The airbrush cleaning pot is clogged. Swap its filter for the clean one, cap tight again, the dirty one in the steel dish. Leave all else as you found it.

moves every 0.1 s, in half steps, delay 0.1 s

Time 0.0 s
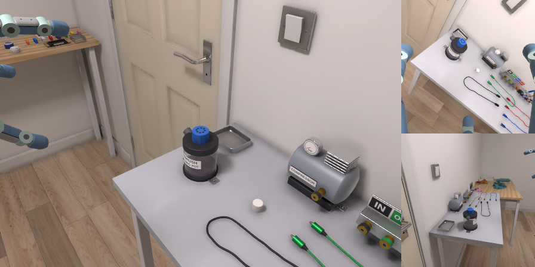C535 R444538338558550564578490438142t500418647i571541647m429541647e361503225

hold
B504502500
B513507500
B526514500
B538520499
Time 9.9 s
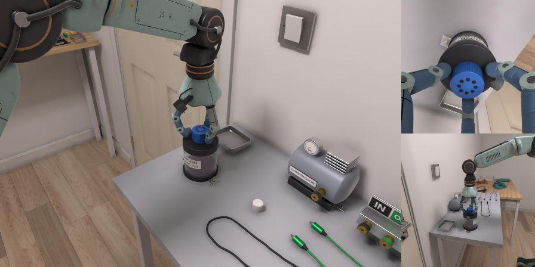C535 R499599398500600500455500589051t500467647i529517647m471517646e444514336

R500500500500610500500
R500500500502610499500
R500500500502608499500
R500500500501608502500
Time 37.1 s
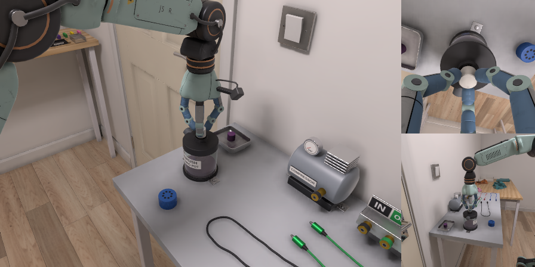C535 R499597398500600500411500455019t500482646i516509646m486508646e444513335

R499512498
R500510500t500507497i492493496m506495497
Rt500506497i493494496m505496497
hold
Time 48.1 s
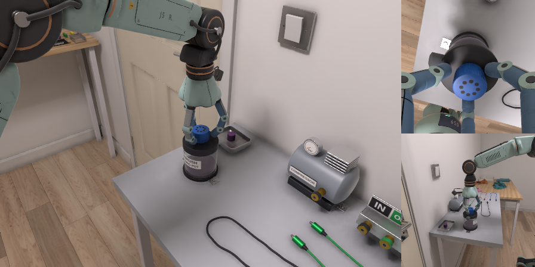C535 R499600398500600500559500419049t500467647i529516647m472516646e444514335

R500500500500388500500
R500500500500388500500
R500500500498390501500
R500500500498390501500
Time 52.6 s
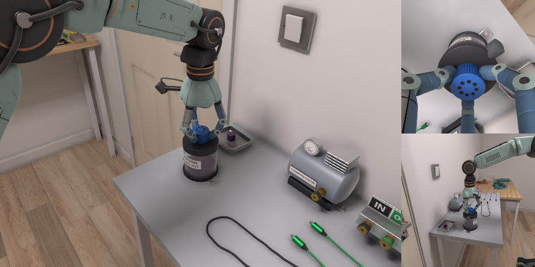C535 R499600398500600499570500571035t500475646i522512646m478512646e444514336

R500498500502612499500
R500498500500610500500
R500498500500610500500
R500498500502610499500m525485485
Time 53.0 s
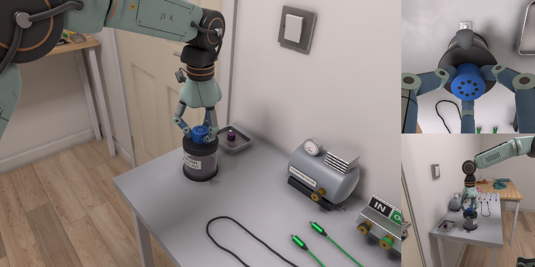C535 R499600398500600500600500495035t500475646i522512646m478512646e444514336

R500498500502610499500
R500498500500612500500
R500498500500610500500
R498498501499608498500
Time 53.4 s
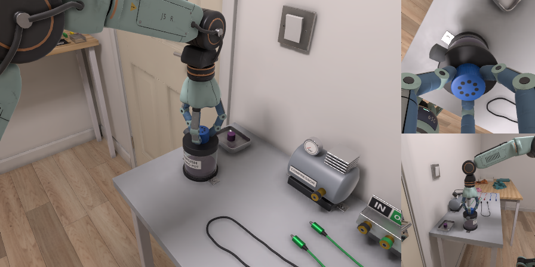C535 R499600398499600500571501430035t500475646i522512646m478513646e444514336

R498498501499608498500
R500498500500610500500
R500498500502610499500
R498498501500602500500
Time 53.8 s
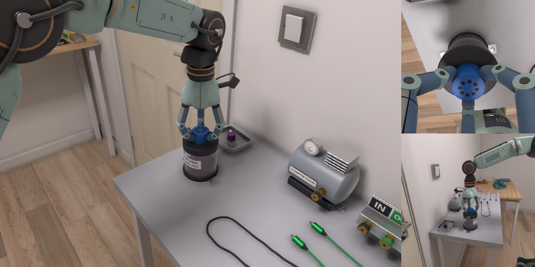C535 R500601398500600500487500401035t500475646i522512646m478513646e444514336

R498498501500564500500
R498498501500524500500
hold
hold
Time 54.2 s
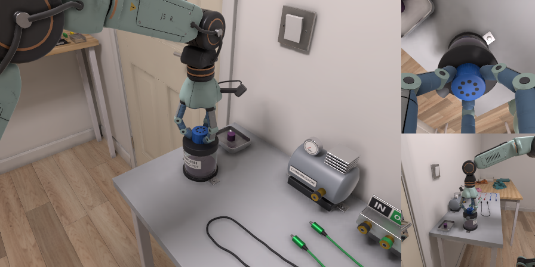C535 R500601398500600500450500413035t500475646i522512646m478513646e444514336

Rt500515494i480491491m519488490
R498498501500498500500t500505498i493497497m507496497
R498498501500496500500t500499500i501500500m499500500
R498498501500494500500t500497500i502501500m497501500
R498498501500490500500t500495500i504502500m496502500
R500500500500480500500t500493500i505503500m494503500
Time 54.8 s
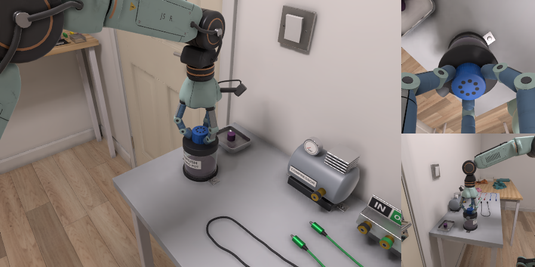C535 R499600398500600500452500412039t500473646i525513647m476514646e444514336

R500500500500450500500t500495500i505503499
R500500500500420500500i502502500m497502500
R499500498498406501500
R499500498498404501500
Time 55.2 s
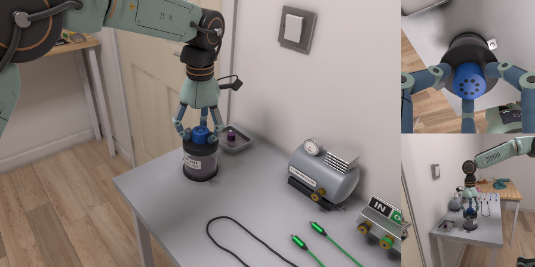C535 R499600398500600500486500401051t500467646i529516646m471517646e444514335

R500500500500404500500
R500500500500404500500
R500500500500404500500
R500500500500406500500
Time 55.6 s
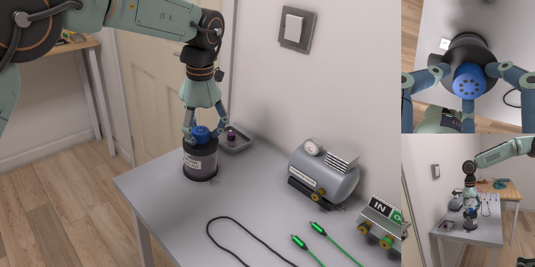C535 R499600398500600500556500417051t500467646i529517646m471517646e444514336

R500500500500406500500
R500500500500410500500
R500500500500444500500
R500500500500480500500
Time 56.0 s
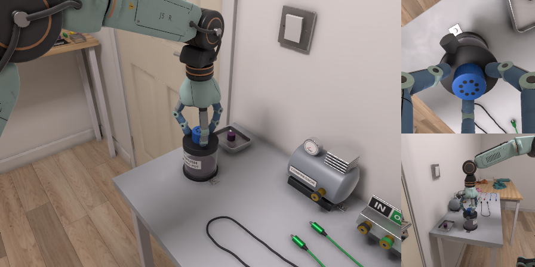C535 R499600398500600500596500472051t500467646i529517646m471517646e444514335

hold
hold
Rt500505500i495497500m504497500
R500500500500506500500t500511500i490494500m510494500
R500500500500516500500
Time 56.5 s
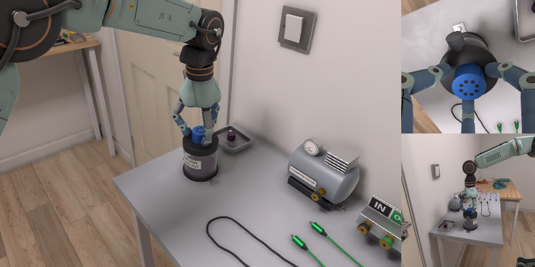C535 R499600398500600500598500481050t500467646i528516646m472517646e444514335

R500500500500530500500t500505498i492495497m508495497
R500500500500554500500t500513494i481490490m518489490
R500502500500578500500t500522488i469484480m529483481
R500500500500588500500t500524487i467483478m531482479
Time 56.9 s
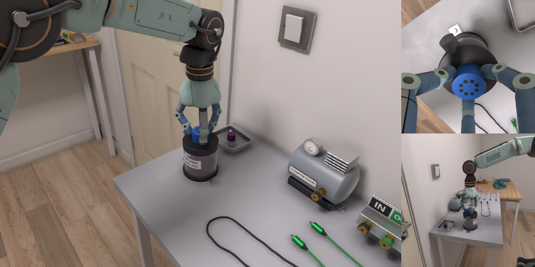C535 R499600398500600500591500458036t500474646i523512646m477513646e444514335

R500498500500588500500i468484480m530482480
R500498500500588500500t500523488
R500498500502586499500
R500498500502564499500i467486480m528480481
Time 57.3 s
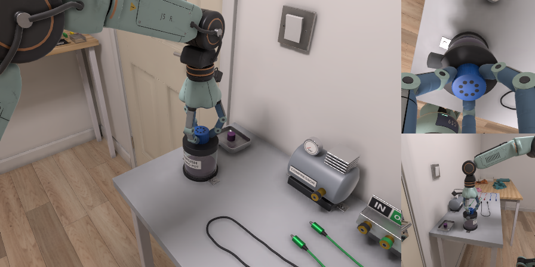C535 R499601398500600500545500411034t500476645i523510646m479514645e444514336

R500496500500542500500
R500496500500532500500i465489479m526478481
R500496500500528500500
R500496500500522500500i464491479m525476481
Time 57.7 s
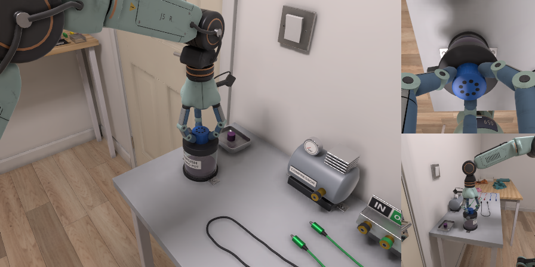C535 R499601398500600500509500400034t500476645i525508645m481516645e444514336

R500496500500516500500i462493479m524475481
R500496500500512500500t500522489i462494479m523473481
R500500500500496500500
Ri461496479m522471481
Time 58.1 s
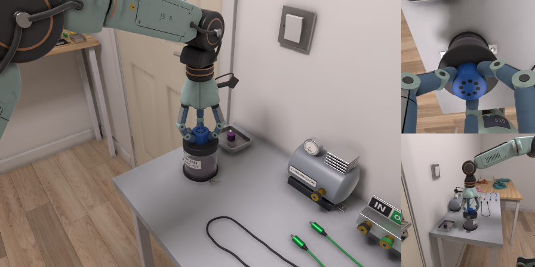C535 R499601398500600500499500400034t500476645i526507645m482517645e444514336

hold
hold
Rt501522489i461496479m522470480
R500500500500500500500t500512495i478497491m514485491
R500500500500494500500t500501500i499500500m501500500
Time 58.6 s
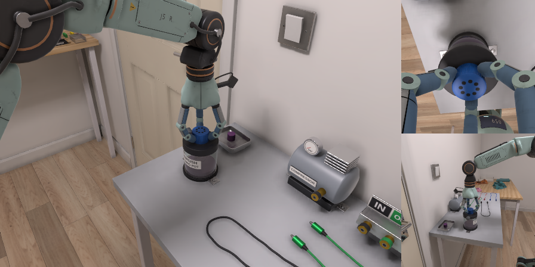C535 R499601398500600500503500400034t500476645i525508645m481516645e444514336

R500500500500490500500t500498500i502501500m499501500
R500500500500490500500t500496500i503502500m497502500
R499498498500492500500t500489500i508507500m490504500
R499494498500494500500t500485501i510510500m485504500
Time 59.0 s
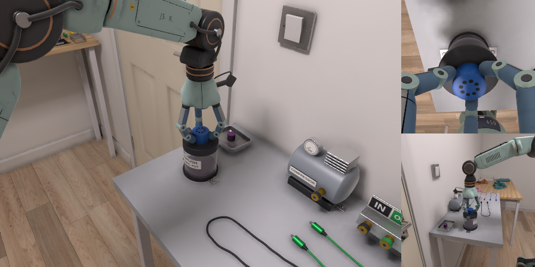C535 R499601398500600500510500400039t500473645i527509646m479518646e444514336

R500484500500494500500t500489501i507509501m488502501
R500468500500494500500t500495501i503506501
R497452497502494499500m498499501
R492440492503496497500
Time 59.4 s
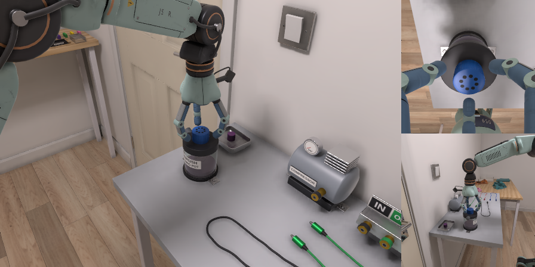C535 R499598398500600500514500401063t500460646i535518646m467521646e443513335

R482434482508494492500
R467436466514490486500i499500500
R452440453518486480500
R444454443518484480500
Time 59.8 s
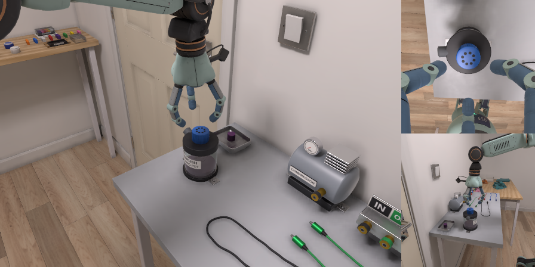C535 R495583394506600506520505402064t500460646i535520647m466520647e435506326

R443466441515486483500
R447478446512490487500
R459486458507494491500
R473492472
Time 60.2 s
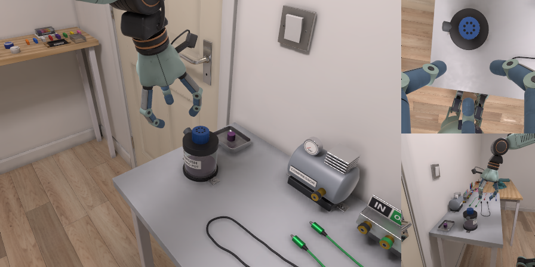C535 R484576383519596519531513406064t500460646i535520647m466520647e418497305

R485498485500500500500
hold
hold
hold
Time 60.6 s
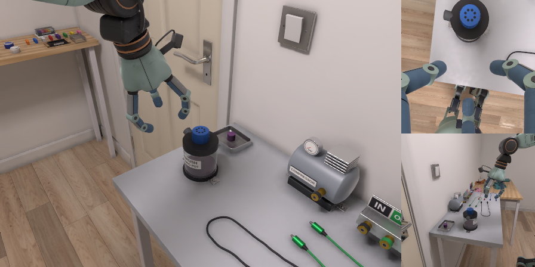C535 R480575378520596521532514406064t500460646i535520647m466520647e414496299

hold
hold
hold
hold
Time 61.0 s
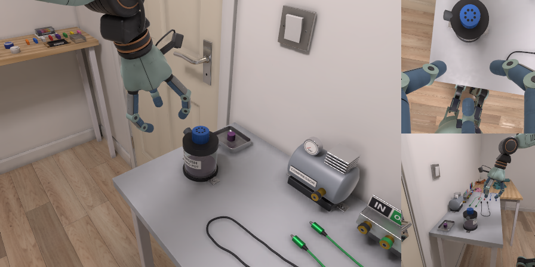C535 R480575378520596521532514406064t500460646i535520647m466520647e414496300

hold
hold
hold
hold
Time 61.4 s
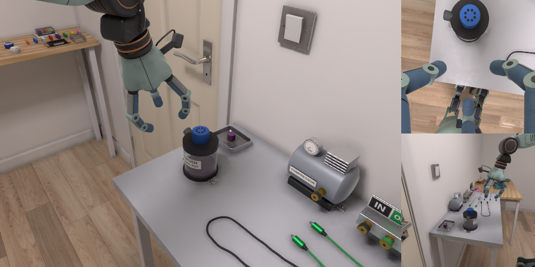C535 R480575378520596521532514406064t500460646i535520647m466520647e414496300

done
